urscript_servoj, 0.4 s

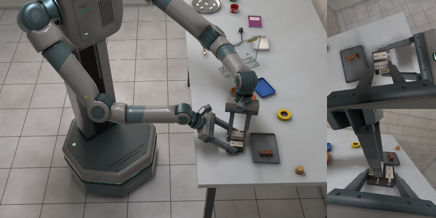R joints 39 -6 -52 64 -162 36 11, 758 220 24, 63 57 -52, 67 -74 0, 90. L joints 52 26 -42 71 -127 88 -22, 758 235 56, 17 -19 -97, -75 -66 0, 49. Torso joints 767. Camera 1338 -592 1332, -52 40 -75, 62 78 -2
servoj([0.6872, -0.1004, -0.9010, 1.1152, -2.8344, 0.6222, 0.1879]) # right
rq_move(76) # right
servoj([0.9118, 0.4493, -0.7258, 1.2386, -2.2121, 1.5415, -0.3913]) # left
rq_move(158) # left
set_torso([0.767])

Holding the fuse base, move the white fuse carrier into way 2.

servoj([0.6937, -0.1093, -0.9050, 1.0749, -2.8273, 0.6221, 0.1826]) # right
rq_move(97) # right
servoj([0.9336, 0.4519, -0.7190, 1.2466, -2.1933, 1.5679, -0.3897]) # left
rq_move(177) # left
